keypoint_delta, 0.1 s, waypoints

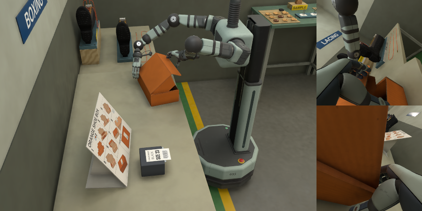R -151 1054 1822, -2 99 -14, -13 -14 -98, 70, tips 13 -2 104, 17 80 105, 3 81 105, -11 81 102. L 86 949 1813, -34 89 31, 53 45 -72, 71, tips 13 2 105, 17 -81 106, 3 -81 105, -10 -82 102. Base. Camera 1890, -1 58 81, 100 1 0

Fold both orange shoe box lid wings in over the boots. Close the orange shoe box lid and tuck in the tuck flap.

R501500501498499496499501505t500501500i501500500m500501500r500500500 L496518499499498504503502497t500499500i500500500m500500500r500500500 B500500500
